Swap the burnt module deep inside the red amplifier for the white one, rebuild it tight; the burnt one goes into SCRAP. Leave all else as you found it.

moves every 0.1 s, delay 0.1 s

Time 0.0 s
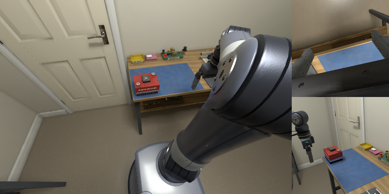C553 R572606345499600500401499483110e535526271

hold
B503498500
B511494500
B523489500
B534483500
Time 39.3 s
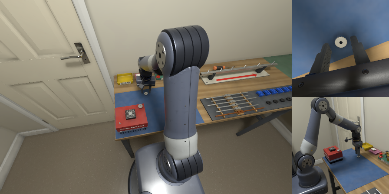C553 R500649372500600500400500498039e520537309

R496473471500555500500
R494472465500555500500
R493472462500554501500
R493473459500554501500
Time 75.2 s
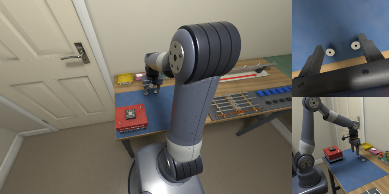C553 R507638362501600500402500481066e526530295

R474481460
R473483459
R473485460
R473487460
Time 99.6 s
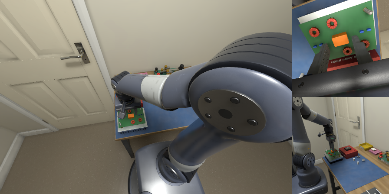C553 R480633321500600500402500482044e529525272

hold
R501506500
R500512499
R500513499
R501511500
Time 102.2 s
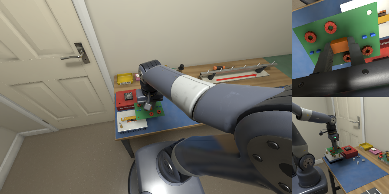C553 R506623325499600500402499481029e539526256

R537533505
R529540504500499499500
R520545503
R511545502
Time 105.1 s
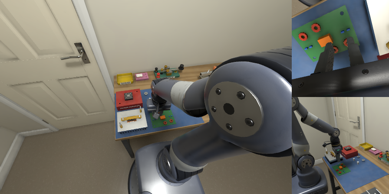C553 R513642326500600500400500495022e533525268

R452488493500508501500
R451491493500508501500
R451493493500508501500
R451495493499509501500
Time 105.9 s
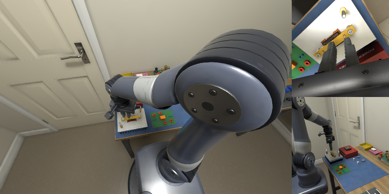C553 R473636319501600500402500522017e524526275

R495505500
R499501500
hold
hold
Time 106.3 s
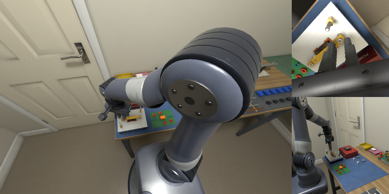C553 R468638319500600500403500526017e521526277

R501502500
R501504500
R501505500
R501505500
R501505500
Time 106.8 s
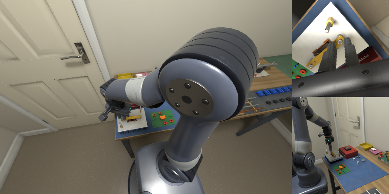C553 R469640319500600500403500526017e520527278

R501505500
R501505500
hold
R501500500
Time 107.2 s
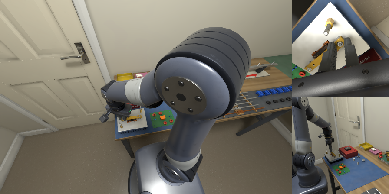C553 R469642319500600500403500526017e519527279

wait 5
R500500500500500500483
hold
hold
hold
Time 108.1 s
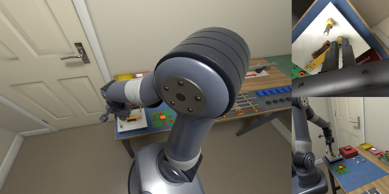C553 R469642319500600500403500526009e519527279

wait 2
R500500500500478500500
R501500500500455500500
R501500500500446500500
R501500500500445500500
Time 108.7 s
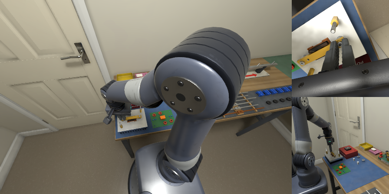C553 R469642319500600500400500494009e519527279

R501500500500445499500
R501500500500446499500
R501499500500446499500
R501499500500446499500
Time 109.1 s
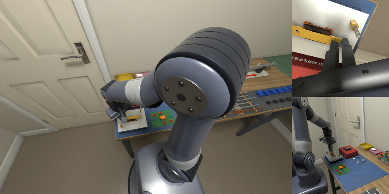C553 R468642319500600500437500423009e519527279

R501499500500445500500
R501500501500445500500
R501500501500446499500
R501499501500446499500
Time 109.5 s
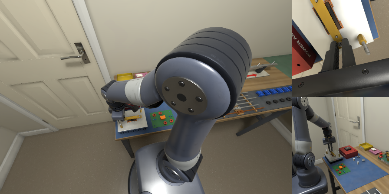C553 R468642319500600500513500401009e519527279

R501499501500446500500
R501499501500445500500
R501499501500445500500
R501500501500445500500
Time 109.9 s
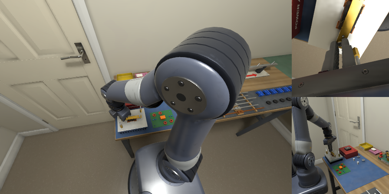C553 R469642319500600500581500441009e519527279

R501500501500446500500
R501499501500446500500
R501500501501446500500
R500500501501450500510
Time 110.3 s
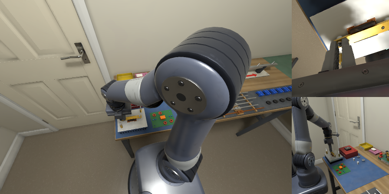C553 R469642319500600499600500509009e519527279

R500500501500468500506
hold
R501499500500498500500
hold
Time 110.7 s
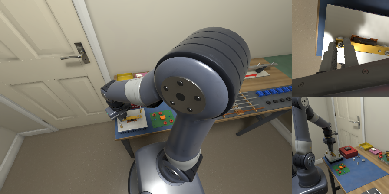C553 R468642319500600500578500563015e519527279

hold
hold
R501500500500524500500
R501500500500547500500
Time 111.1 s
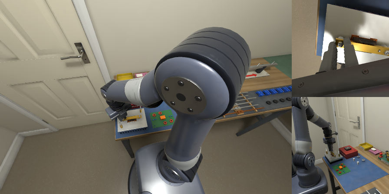C553 R469642319500600500580500559015e519527279

R501500500500554500500
R501500500501555500500
R501500500501556500500
R501499500500555501500
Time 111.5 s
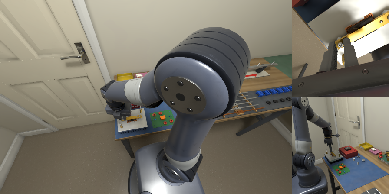C553 R469642319500600500600500492015e519527279

R501499500500556501500
R501500500500556500500
R500500500500556500500
R500500500500556500500
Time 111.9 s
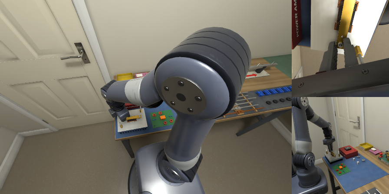C553 R469642319500600500553500415015e519527279

R501499500500556500500
R501499500500555501500
R501500500500556501500
R501500500500556500500
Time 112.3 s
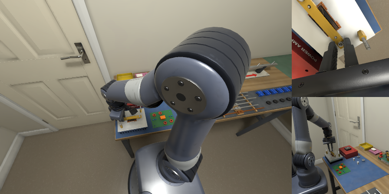C553 R469642319500600500473500404015e519527279

R501500500500555500500
R500499499500555500500
R501499499500556500500
R501500500501556500500
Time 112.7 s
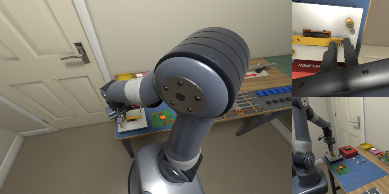C553 R469642319500600500416500447015e519527279

R501500500501556501500
R500500500500556501500
R501499500500556501500
R501499500500555500500
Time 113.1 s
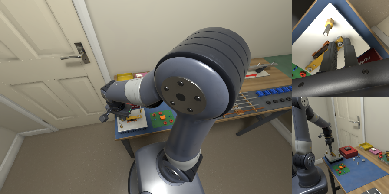C553 R469642319500600500404500527015e519527279

R501500500500555500500
R500500500500556500500
R501499500500555501500
R501499500501556501500
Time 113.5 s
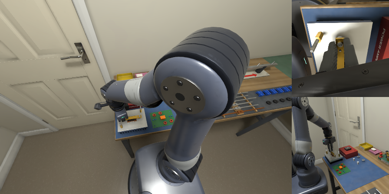C553 R468642319500600500465500594015e519527279

R501500500501556500500
R500500500500552500500
R501500500500532500500
R501499500500512500500
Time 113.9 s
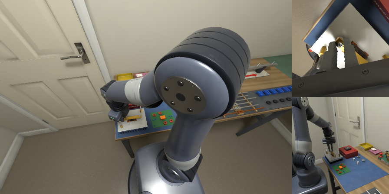C553 R469642319500600500540500592015e519527279

hold
R501500500500500500485
R501500500
hold
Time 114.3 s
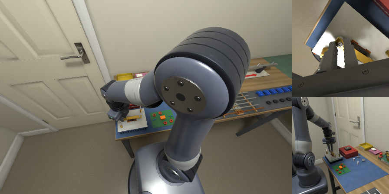C553 R469642319500600500544500590010e519527279

hold
hold
hold
R501499500500477500500
R501499500500453500500
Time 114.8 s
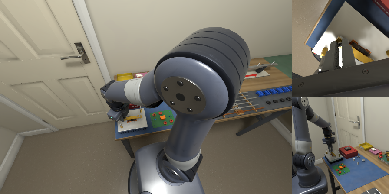C553 R469642319500600500540500592009e519527279

R501499500500445500500
R501499500500445500500
R501499500500444500500
R501499500500444500500
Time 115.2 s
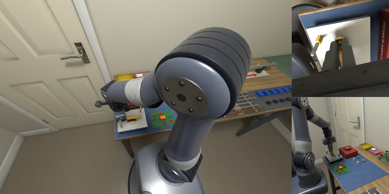C553 R469642319500600500470500596009e519527279

R501499501500445499500
R501499501500445499500
R501499501500444499500
R501499501500444500500
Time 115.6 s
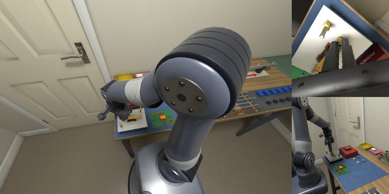C553 R469642319500600500405500532009e519527279

R501499501500444500500
R501499501500444499500
R501499501500445499500
R501499501500444499500
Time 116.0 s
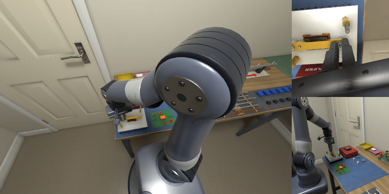C553 R469642319500600500412500452009e519527279

R501499501500444500500
R501499501500445500500
R500499501500444500500
R500499501500445500500
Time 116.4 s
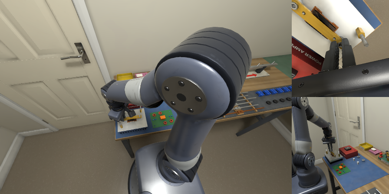C553 R469642319500600500477500403009e519527279

R500499501500445500500
R500499501500444500500
R500499501500444500500
R500499501500444500500
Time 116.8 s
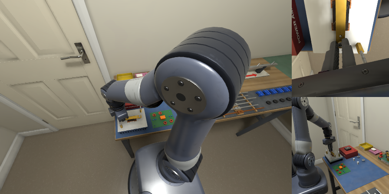C553 R469642319500600500557500418009e519527279

R500499501500444500500
R500499501500445500500
R500499500500445500500
R500499500500444500500
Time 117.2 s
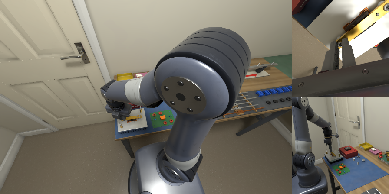C553 R469642319500600499599500486009e519527279

R500499500500444500500
R500499500500448500510
R500499500500467500506
R501499500500489500500
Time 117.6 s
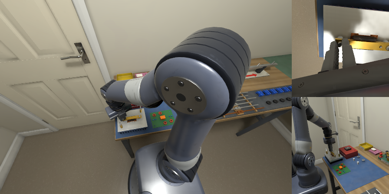C553 R468642319500600500584500555009e519527279

R501500500500498500500
hold
hold
hold
R501500500500524500500
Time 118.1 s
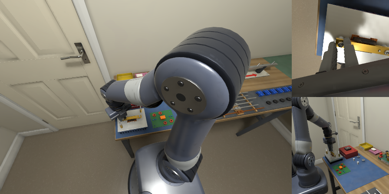C553 R468642319500600500578500563015e519527279

R501500500500547500500
R501500500500555501500
R501499500501555501500
R501499500500555500500
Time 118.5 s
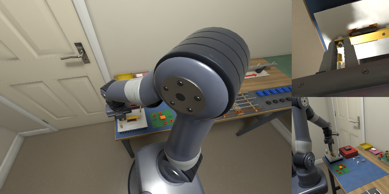C553 R468642319500600500599500513015e519527279

R501500500500556500500
R501500500500557500500
R501500500500555500500
R501500500500556500500
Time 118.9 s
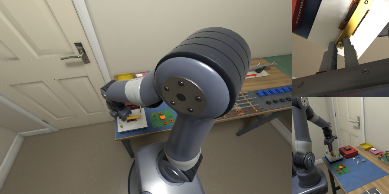C553 R469642319500600500577500436015e519527279

R501500500500556500500
R501499500500555500500
R501499500501555501500
R500499500501556501500
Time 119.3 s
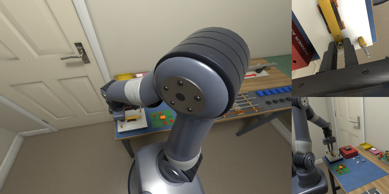C553 R469642319500600500504500400015e519527279

R500500500500556500500
R501500500500556500500
R501500500500555501500
R501499500500556501500
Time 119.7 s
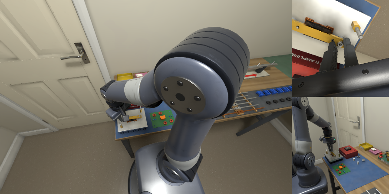C553 R468642319500600500436500423015e519527279

R501499500500556500500
R501500500500556500500
R501500500500555501500
R501500500500555501500
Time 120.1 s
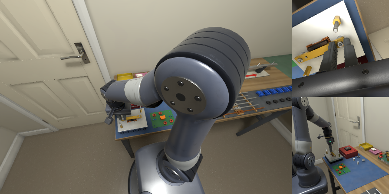C553 R469642319500600500400500506015e519527279

R500499499500556500500
R500499500500556500500
R501500500501555500500
R501500500501555500500
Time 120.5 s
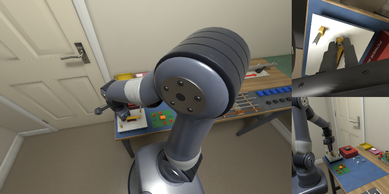C553 R468642319500600500438500578015e519527279

R501499500500555501500
R501499500500555501500
R501500500500552500500
R500500500500532500500
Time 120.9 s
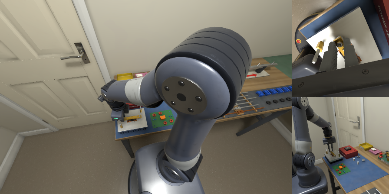C553 R469642319500600500516500599015e519527279

R500500500500512500500
hold
R501499500500499500485
hold
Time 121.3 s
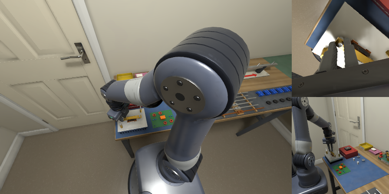C553 R468642319500600500544500590015e519527279

hold
hold
hold
hold
R501499500500477500500
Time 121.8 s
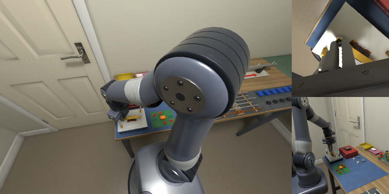C553 R469642319500600500543500590008e519527279

R501499500500454500500
R501499500500445500500
R501499500500445500500
R501499500500444500500
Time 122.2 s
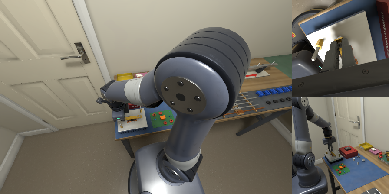C553 R468642319500600500480500598008e519527279

R501499500500445500500
R501499500500445500500
R501499500500444500500
R501499500500444499500
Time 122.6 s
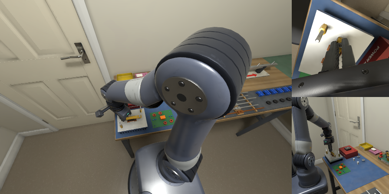C553 R468642318500600500420500560008e519527279

R502499500500445499500
R501499501500444500500
R501499501500444500500
R501499501500444500500
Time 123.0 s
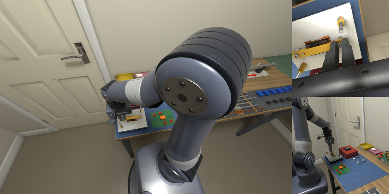C553 R469642318500600500402500481008e519527279

R501499501500445500500
R501499501500445499500
R501499501500444499500
R501499501500444500500
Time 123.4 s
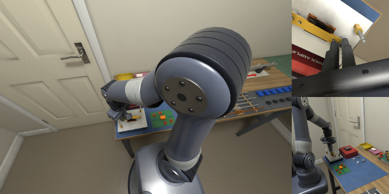C553 R469642319500600500457500410008e519527279

R501499501500445500500
R501499501500444500500
R500499501500444500500
R500499501500444500500
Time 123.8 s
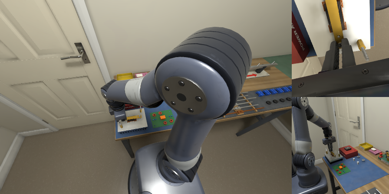C553 R469642319500600500538500408008e519527279

R500499501500444500500
R500499501500445500500
R500499501500444500500
R500499501500445500500
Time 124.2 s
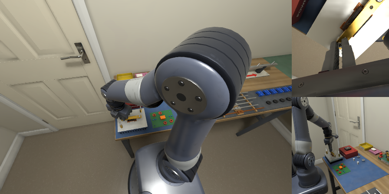C553 R469642319500600500594500466008e519527279

R500499501500444500500
R500499500500444500500
R500499500500448500510
R500499500500467500507
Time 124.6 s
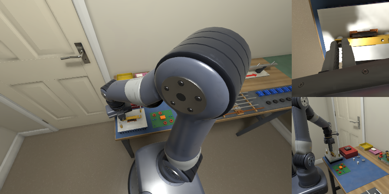C553 R469642319500600500588500547009e519527279

hold
R501500500
hold
hold
R501500500500523500500
